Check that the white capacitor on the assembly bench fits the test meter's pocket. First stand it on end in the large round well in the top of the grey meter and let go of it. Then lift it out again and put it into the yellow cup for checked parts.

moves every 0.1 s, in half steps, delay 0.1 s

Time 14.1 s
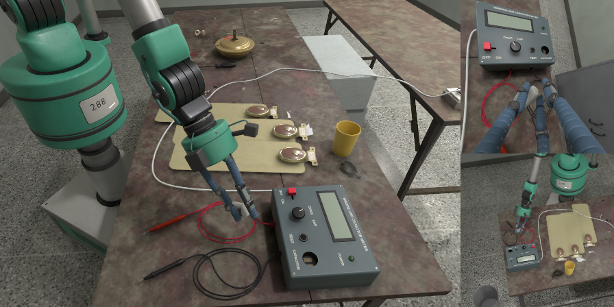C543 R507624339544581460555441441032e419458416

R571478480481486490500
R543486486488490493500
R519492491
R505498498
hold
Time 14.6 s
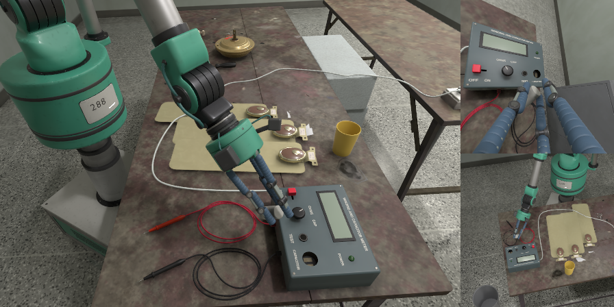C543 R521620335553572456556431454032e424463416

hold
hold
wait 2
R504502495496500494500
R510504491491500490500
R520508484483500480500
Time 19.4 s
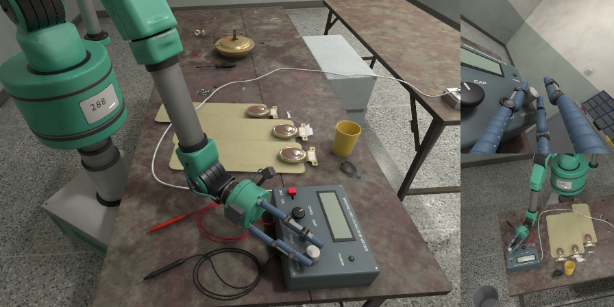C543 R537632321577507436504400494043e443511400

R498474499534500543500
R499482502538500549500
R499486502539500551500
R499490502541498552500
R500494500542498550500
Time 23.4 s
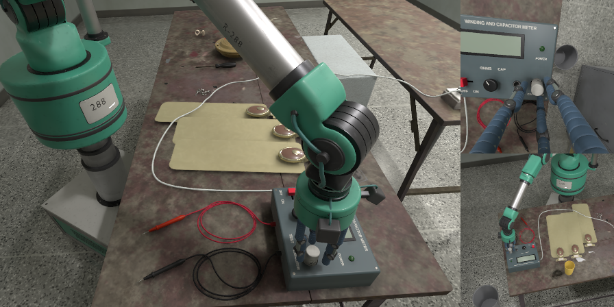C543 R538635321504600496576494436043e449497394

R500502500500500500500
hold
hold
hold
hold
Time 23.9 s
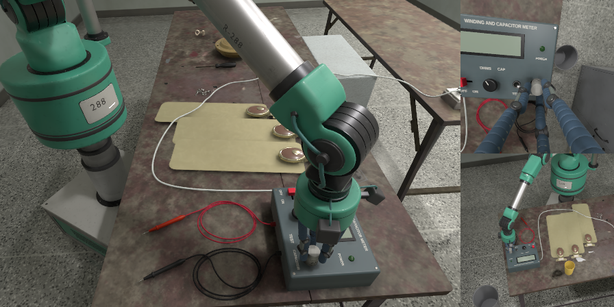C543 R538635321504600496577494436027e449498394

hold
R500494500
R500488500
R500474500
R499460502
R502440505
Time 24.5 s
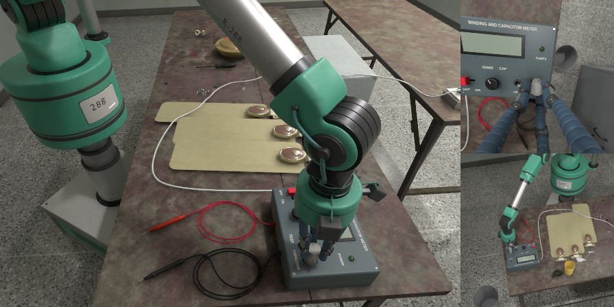C543 R538632321504600496577494436026e449496395

R506430511500498500500
R515434532501496503500
R526448557501492503500
R540470584500490500500
R547486603500486500500
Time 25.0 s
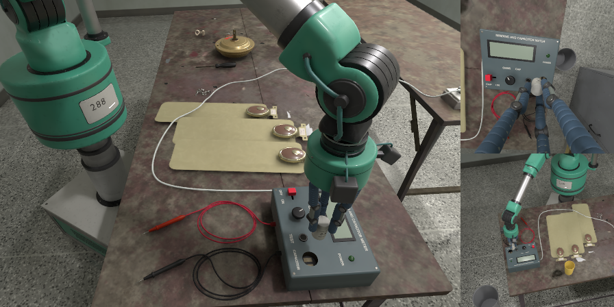C543 R542617329504600496579495439026e448487400

R551498615502484501500
R554500619502484501500
R555500617503484499500
R555500617501484498500
R554500619500484500500
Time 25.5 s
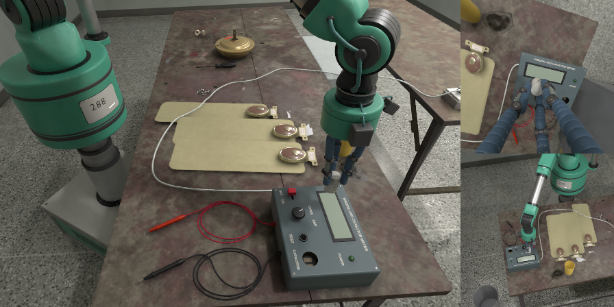C543 R555616359504600497587495451026e454482415

R554500619502484501500
R554502619503484499500
R554502619503484499500
R552500618501484498500
R555500617500484500500
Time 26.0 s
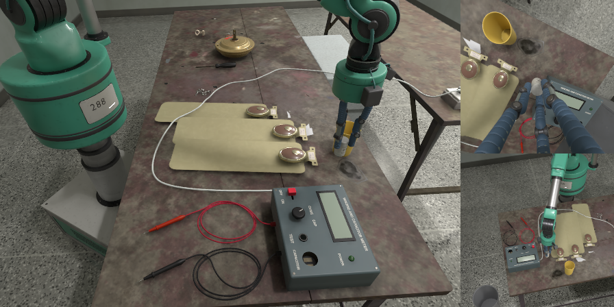C543 R569617389505600498593495464026e461482430

R555502617502484501500
R555500617503484499500
R548500607501486498500
R541500592501488498500
R529500565501492498500
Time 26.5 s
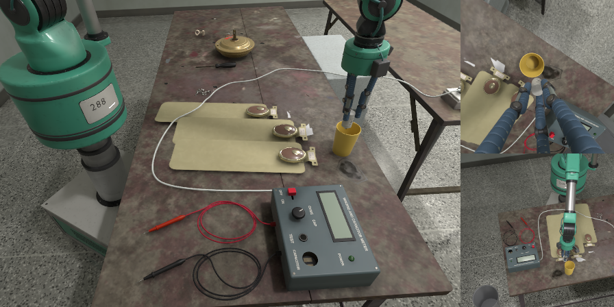C543 R582617418505600498597495476026e468485445

R518500538503494499500
R507498518
R502498505
hold
hold
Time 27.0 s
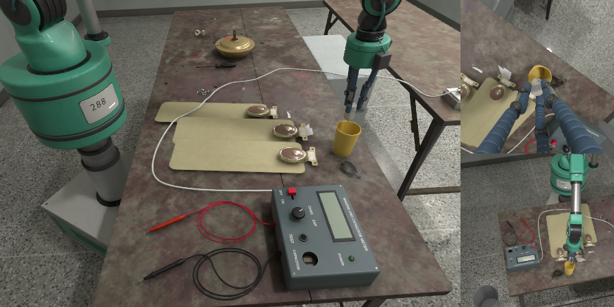C543 R586617426505600499598495480026e470486450

hold
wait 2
R501506498
R503516499
R503534497
R506546496498500499500
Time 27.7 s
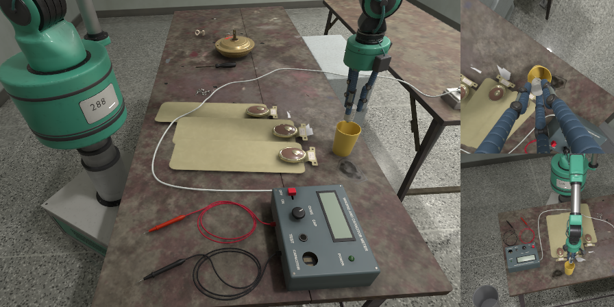C543 R586620426505600499598495480026e470487449

R508556492
R509558493
R507556494
R505546498
R503538499
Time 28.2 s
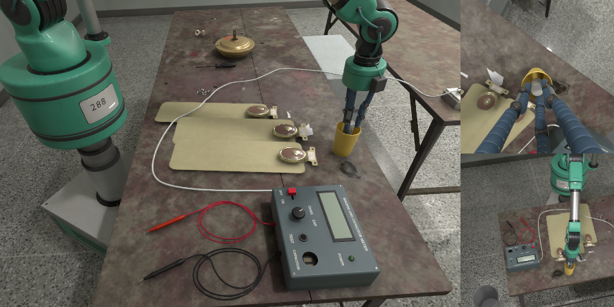C543 R588634424505600499598495480026e475496448

R503530499
R500520500
R500510500
hold
R500500500
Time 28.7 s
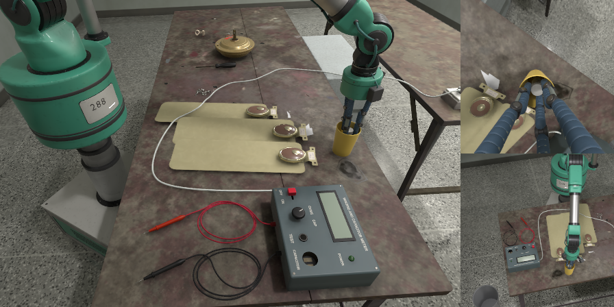C543 R588640424505600499598494480026e477501448

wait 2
R500500500500502500510
R498500499500502500504
hold
R500498500
hold
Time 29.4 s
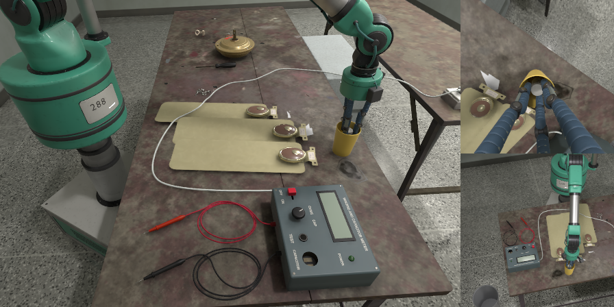C543 R588640424505600499598494479026e477501448

hold
hold
hold
hold
hold
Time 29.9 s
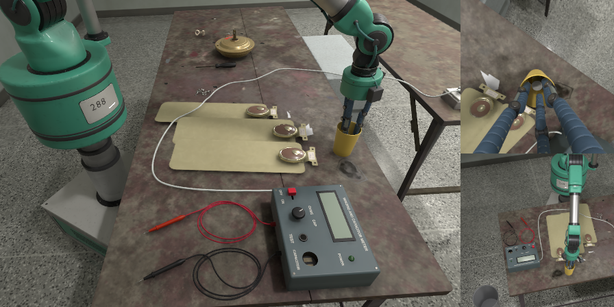C543 R588640424505600499598494479030e477501448

R498496499
R497490501
R497480501
R497468501
R496460500
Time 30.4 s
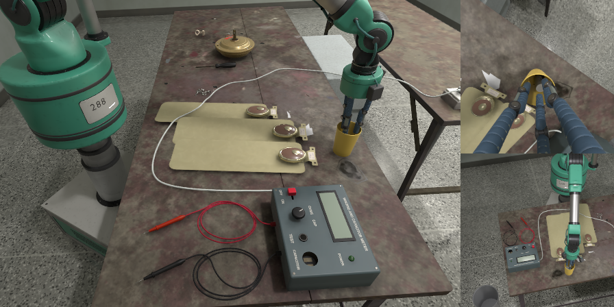C543 R588638424506600499598494479030e476499448

R493456501
R493462501
R496474500
R498486499
R500494500
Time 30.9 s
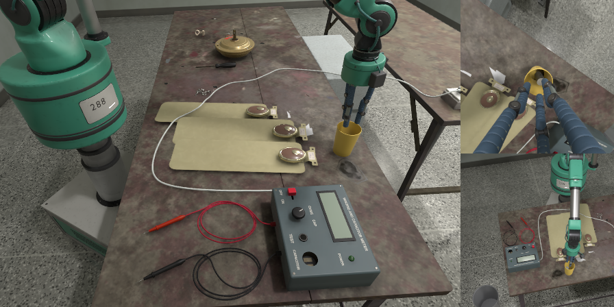C543 R587629424506600499598494479030e473493448

hold
hold
hold
R496490500500500500539
R490480502
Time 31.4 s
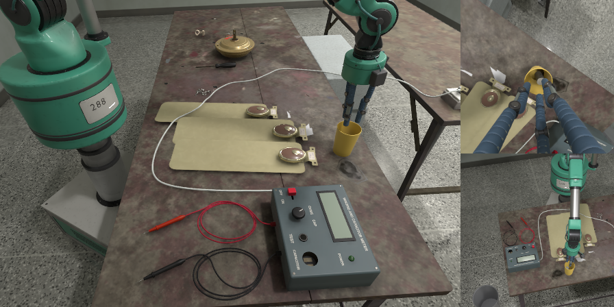C543 R587628424505600499598494479030e473493448

R481462505
R471450507
R467440506
R469440506
R476458505
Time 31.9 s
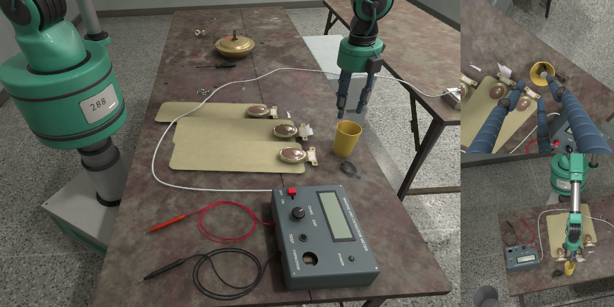C543 R581618426506600498598494479068e467483450

R485474504
R493488501
hold
hold
R500498500
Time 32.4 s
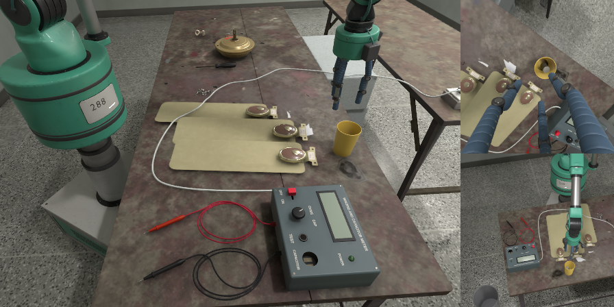C543 R578612426506600499598494479069e464477450

hold
hold
hold
hold
hold
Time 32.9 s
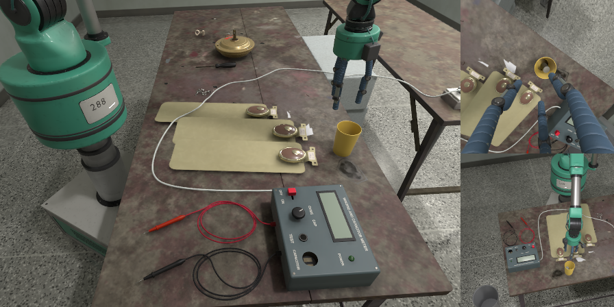C543 R578612426505600499598494479069e464478450

hold
hold
hold
hold
hold
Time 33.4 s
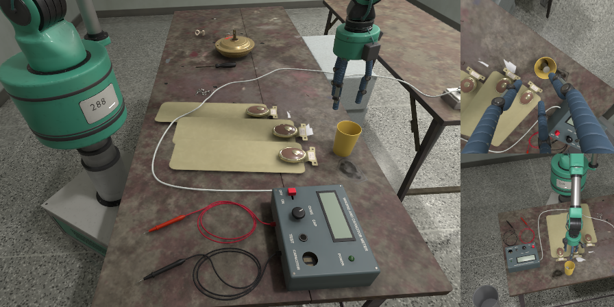C543 R578612426505600499598494479069e464478450

done
